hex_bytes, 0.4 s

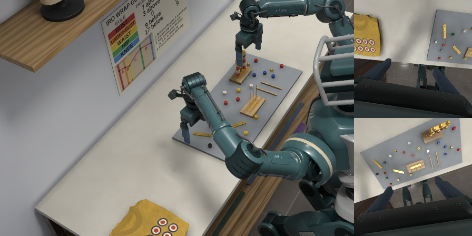R 158 1180 1442, 0 100 0, 66 0 75, 110. L -48 1202 1095, 0 100 0, 66 0 75, 110. Base. Camera 2289, -7 72 69, 99 10 0

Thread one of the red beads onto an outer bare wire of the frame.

80080080080080080000080080080080080080000091D9EA7C5
